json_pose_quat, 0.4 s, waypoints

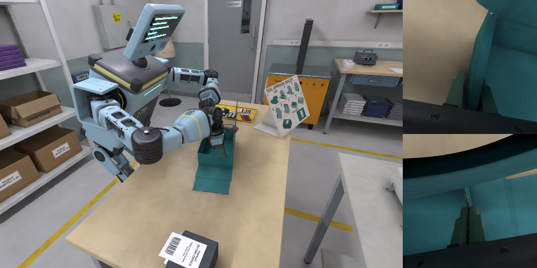R 557 -126 80, 27 4 -96, 11 -99 -1, 2. L 504 120 25, 43 4 -90, 12 -99 1, 18. Base. Camera 690 -885 650, -26 82 -51, 96 29 -2
{"right": {"position": [0.557, -0.126, 0.080], "rotation": [0.011, -0.989, -0.053, -0.135], "gripper": 0.002}, "left": {"position": [0.504, 0.120, 0.025], "rotation": [0.009, -0.973, -0.059, -0.221], "gripper": 0.018}, "base": [0.000, 0.000, 0.000]}

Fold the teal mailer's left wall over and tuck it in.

{"right": {"position": [0.557, -0.127, 0.073], "rotation": [0.010, -0.990, -0.053, -0.130], "gripper": 0.003}, "left": {"position": [0.501, 0.128, -0.007], "rotation": [0.038, -0.971, -0.057, -0.231], "gripper": 0.024}}
